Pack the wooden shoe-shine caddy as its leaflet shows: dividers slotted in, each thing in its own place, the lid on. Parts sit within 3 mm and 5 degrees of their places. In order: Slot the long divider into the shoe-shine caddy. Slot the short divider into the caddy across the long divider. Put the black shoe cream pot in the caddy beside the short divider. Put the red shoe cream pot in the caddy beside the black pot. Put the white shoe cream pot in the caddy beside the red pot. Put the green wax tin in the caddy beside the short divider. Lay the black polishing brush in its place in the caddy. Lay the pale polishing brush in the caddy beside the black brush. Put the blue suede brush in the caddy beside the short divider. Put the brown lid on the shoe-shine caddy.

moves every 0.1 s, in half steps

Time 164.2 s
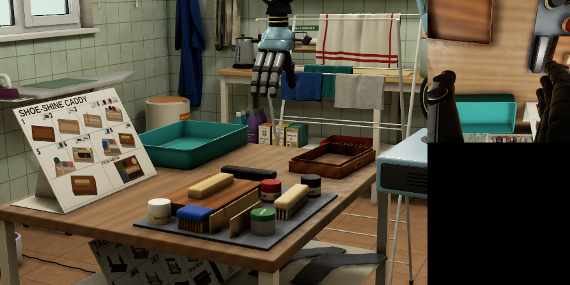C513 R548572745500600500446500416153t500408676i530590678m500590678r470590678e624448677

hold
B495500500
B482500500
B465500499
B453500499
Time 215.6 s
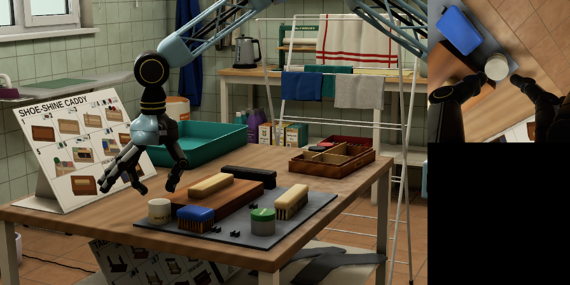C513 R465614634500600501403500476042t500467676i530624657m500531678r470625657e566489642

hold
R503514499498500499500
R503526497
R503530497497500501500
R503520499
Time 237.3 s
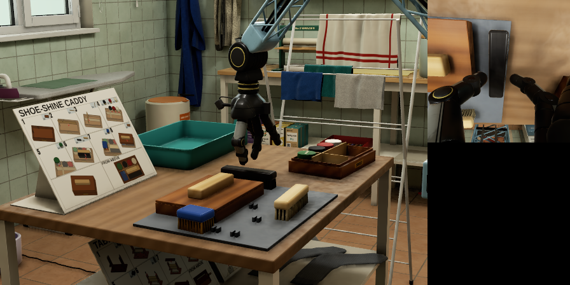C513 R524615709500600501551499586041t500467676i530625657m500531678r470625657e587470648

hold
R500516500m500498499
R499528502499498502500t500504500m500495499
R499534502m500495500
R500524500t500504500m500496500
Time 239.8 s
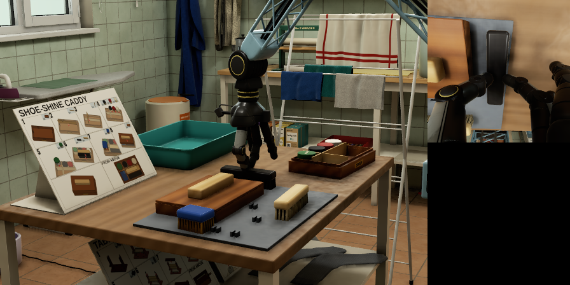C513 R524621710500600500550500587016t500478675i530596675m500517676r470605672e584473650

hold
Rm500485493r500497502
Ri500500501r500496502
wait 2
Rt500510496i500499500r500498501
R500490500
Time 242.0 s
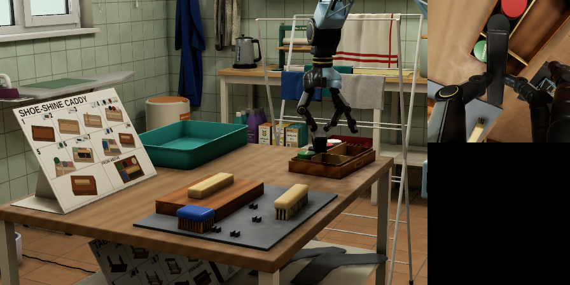C513 R583602745499600500599501484016t500477675i530595676m500517676r470595677e604461656

R614500568501568498500
R611502565501558498500
R596506558501542498500
R570512542501524498500
R540510525501510498500
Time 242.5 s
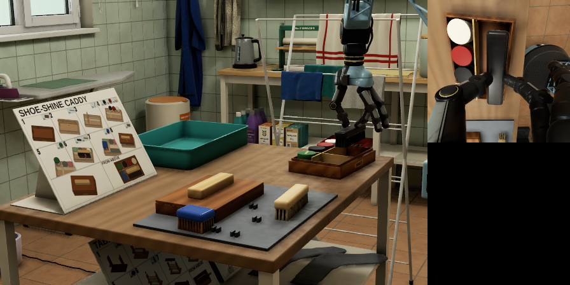C513 R608603760500600500582500443016t500477675i530595676m500517676r470595677e604465667

R518504509
hold
hold
hold
hold
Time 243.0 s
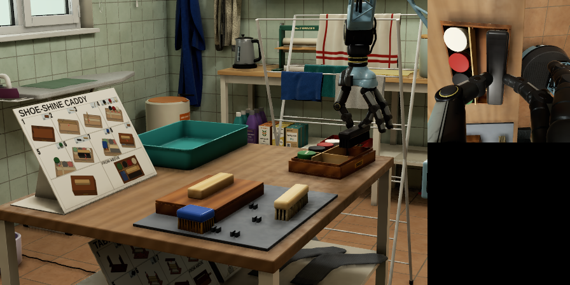C513 R610604762500600500581500442016t500477675i530595676m500517676r470595677e604465669

R499514497502500501500
R499530496
R501544496502500501500
R503548499504500501500
R503550499
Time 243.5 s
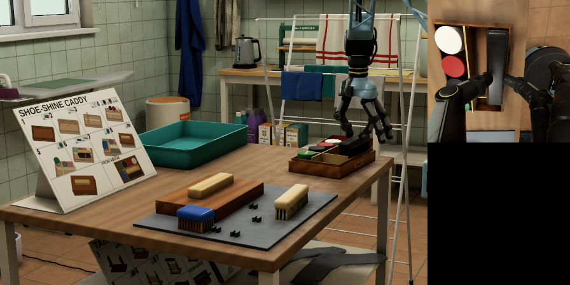C513 R610613761500600502581502442016t500477675i530595676m500517676r470595677e603468672

R501548498504500501500
R498538499
R500526500
R501514498
hold
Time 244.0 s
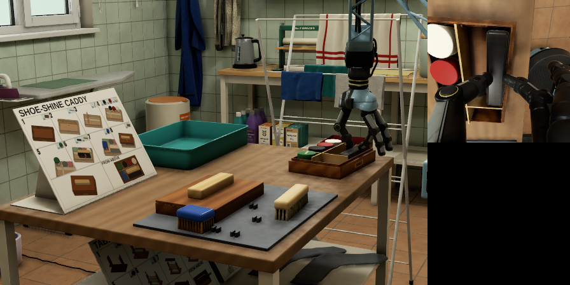C513 R610621761499600504581503442016t500477675i530595676m500517676r470595677e601471676

hold
hold
hold
Rt500509497i500503499m500487495r500503498
Rt500504499i500513493m500495498r500514492
Rt500498501i500519489m500504501r500522487
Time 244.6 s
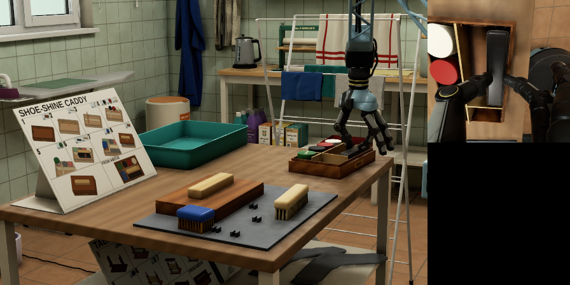C513 R610621761499600504581503442016t500477675i530599674m500517676r470599674e601471676

R500496500t500496501i500522486m500508502r500521487
R500482500i500519487m500509502r500515489
R494466492m500505501r500510492
R477462462500488500500
R460470428500472500500
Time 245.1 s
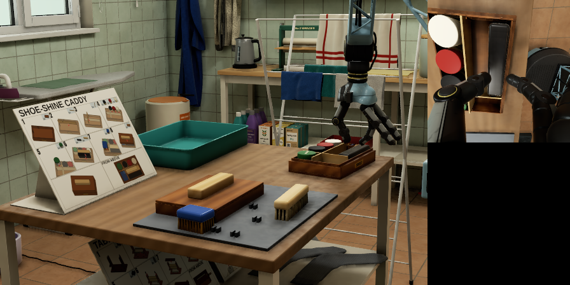C513 R607615756499600504584503446028t500474676i530624658m500524678r470625657e603467671

R444484401500448500500
R437494391498428499500
R437500391499414497500
R441500396499410497500
R445500404498408499500
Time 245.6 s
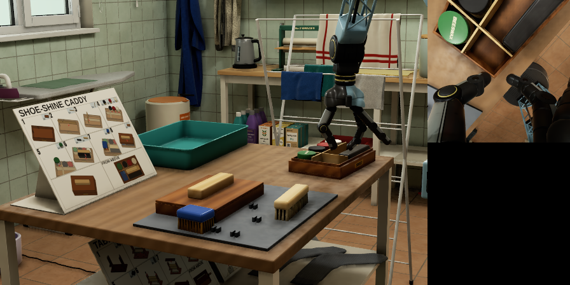C513 R592613729498600503599502511028t500474676i530624657m500524678r470625657e610457655

R447500409496408499500
R448500414496410499500
R449500416498410499500
R453500417498410499500
R453500417498410499500
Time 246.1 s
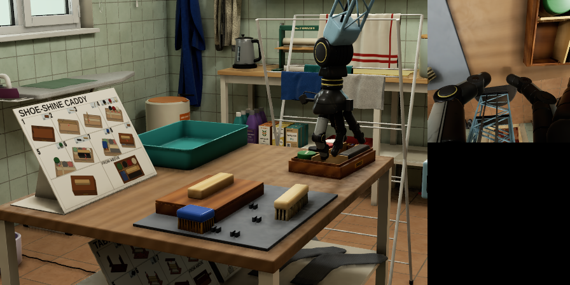C513 R580613708499600500560501580028t500474676i530624657m500524678r470625657e617452649

R453500417498410499500
R453500417500408500500
R453498417500408500500
R452498415500410500500
R449500412498410499500
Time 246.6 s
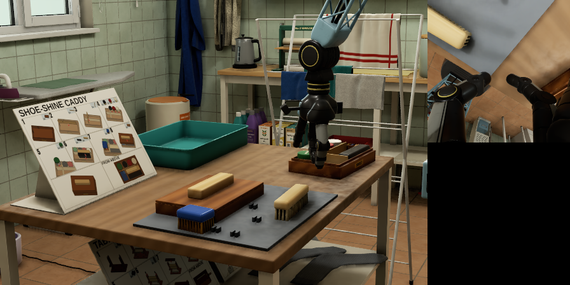C513 R569613689499600500491500600028t500474676i530624657m500524678r470625657e620450644

R445500408498410499500
R443500403500410500500
R441500396500412500500
R439500391500418500500
R439502396500430500500
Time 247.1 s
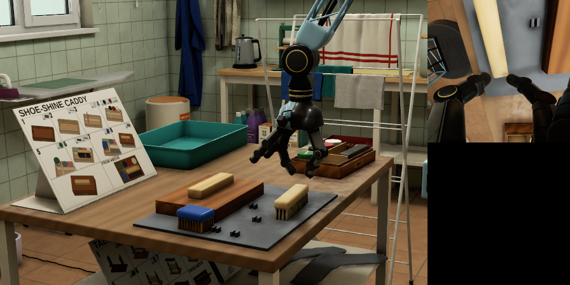C513 R553613661500600501419500559028t500474676i530624657m500524678r470625657e617450638

R451506417500452500500
R467510444497474501500
R485508471497490501500
R495502490
hold
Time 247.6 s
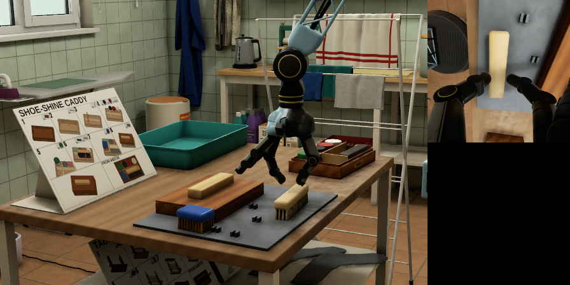C513 R547615650500600500410500543028t500474676i530624657m500524678r470625657e613452636

hold
hold
R500514500
R500528500
R499532502
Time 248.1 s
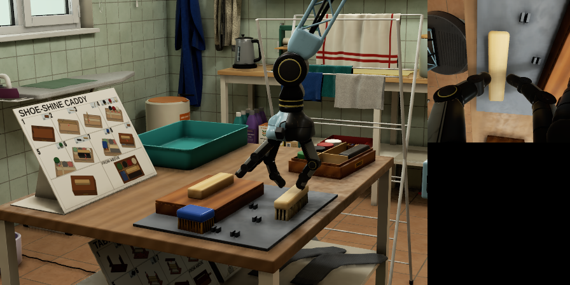C513 R547618650500600500410500544028t500474676i530624657m500524678r470625657e611453636

R499524502
R502512501
hold
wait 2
Rt500501500m500498500
Rt500505500m500495500
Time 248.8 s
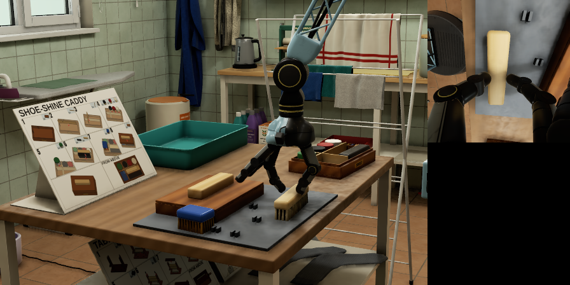C513 R547621650500600500410500544026t500474676i530624657m500523678r470625657e608454637

Rt500508500m500492500
Rt500504500m500499500
Rt500506498i500498502m500491497r500498501
Rt500506498i500495504m500489496r500496504
Rt500506498i500494505m500489497r500494505
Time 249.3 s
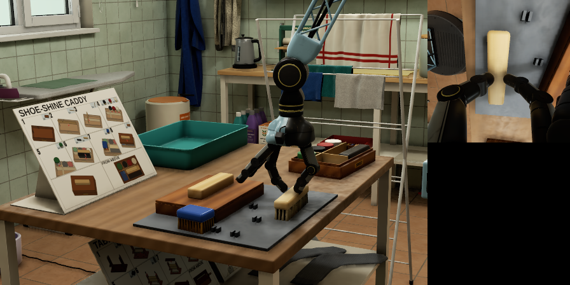C513 R547620650500600500410500544016t500479675i530621660m500518677r470622659e608454637

Rt500506498i500494505m500488496r500492506
Rt500507498i500492506m500487496r500492506
Rt500508497m500486495r500492506
R500500500t500509497i500494504m500485494r500492505
R500490500t500510497i500494504m500484494r500493505
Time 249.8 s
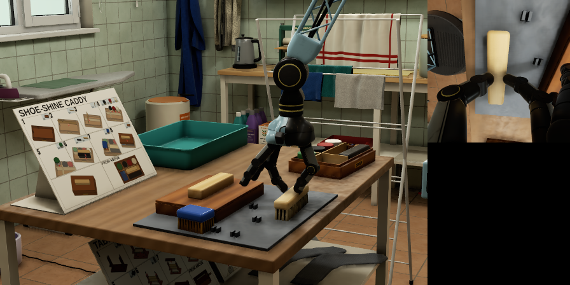C513 R547620650500600500410500544016t500479675i530611667m500518678r470609669e608454637

R502474501t500511496i500493504m500483493r500494504
R504446506i500493504m500482493r500493504
R509420518t500512495i500494504m500481492r500496502
R520418545t500513495i500493504m500480492r500496502
R536442583t500514495m500479491r500495502
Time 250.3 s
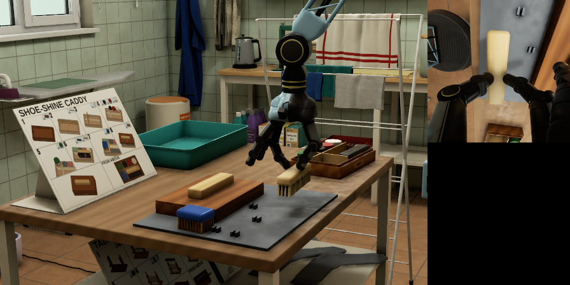C513 R550605656500600500410499544016t500479676i530601674m500518678r470602673e621448635

R550470611498502499500
R554490623498504499500i500497501r500494503
R556496624500506500500i500496501
R555500621503506499500
R556500624503506499500
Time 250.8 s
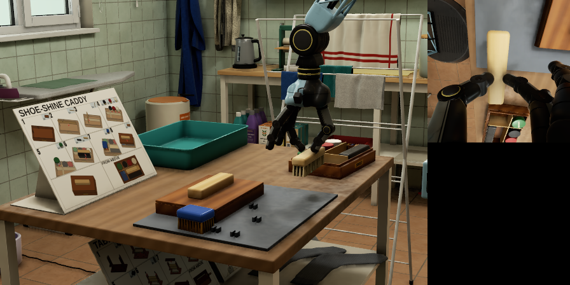C513 R563603687499600499412500547016t500479676i530595676m500518678r470595676e628447644

R556500624501506498500
R556498624500508500500
R555500621500508500500
R555498621502508501500
R556500624503506499500
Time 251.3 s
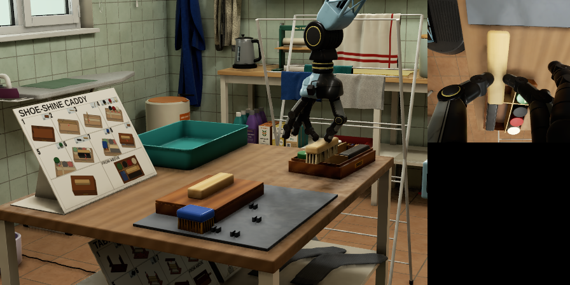C513 R577603718499600499415500553016t500479676i530595675m500518678r470595676e629450656

R556500624503506499500
R556500622501506498500
R556498622500508500500i500499501
R555500621502506501500
R555500621502506501500
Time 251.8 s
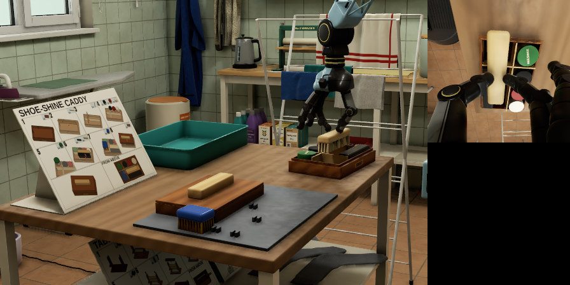C513 R590603746499600499418500557016t500479676i530595676m500518678r470595676e629455671

R552502616
R545504601502504501500
R533508573
R519506543
hold
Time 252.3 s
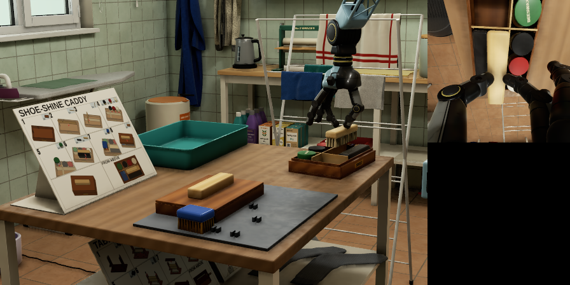C513 R600604769499600499419500559016t500479676i530594676m500518678r470595676e631462685

R501500503
R501500498501500498500
hold
hold
R499520497
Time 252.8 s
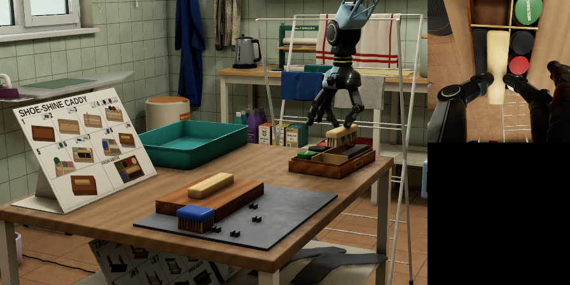C513 R600604769500600499419500559016t500479676i530594676m500518678r470595676e630462685

R501542498
R500560500
R499560502502498501500
R500554500
R500540500
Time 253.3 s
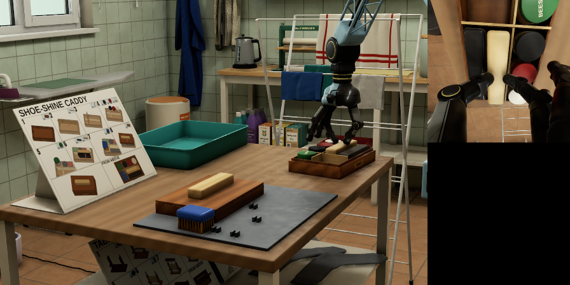C513 R600618769499600500419500558016t500479676i530594676m500518678r470595676e627467691

R501522498
hold
hold
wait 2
Rt500512495i500503499m500481492r500502499
Rt500506498i500515492m500491496r500514492
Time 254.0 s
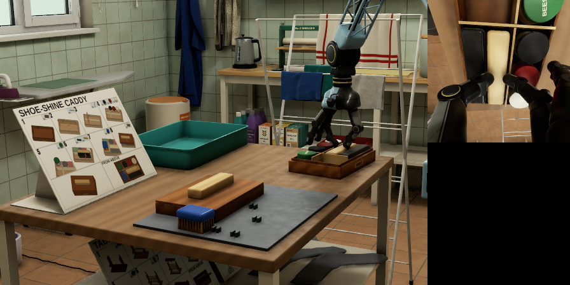C513 R600620769499600500419500558016t500479676i530595676m500518678r470595676e627468692

Rt500499499i500521488m500501499r500520488
Rt500496500i500520487m500505500r500521487
R500496500t500496500i500516489m500506500r500518487
R500492500i500511491m500505501
R500484500m500502500
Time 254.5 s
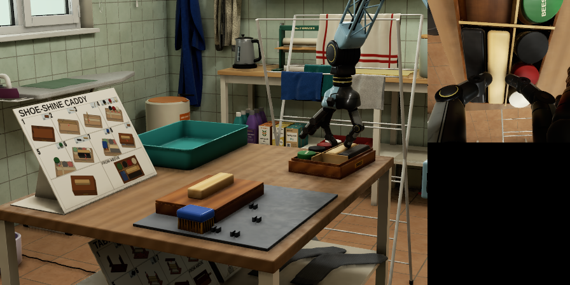C513 R600619769499600500419499558024t500476676i530622659m500523678r470622659e627468692

R500480500
R500484500
hold
hold
hold
hold
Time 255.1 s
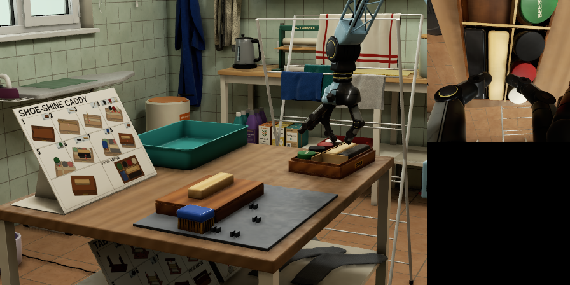C513 R600617769499600500419499558025t500475676i530625657m500523678r470624657e628467690

R490490486t500496500m500504500
R477480469500498500500t500492500m500508500
R452480438500490500500t500492500
R433490415500482500500
R422500398498478499500
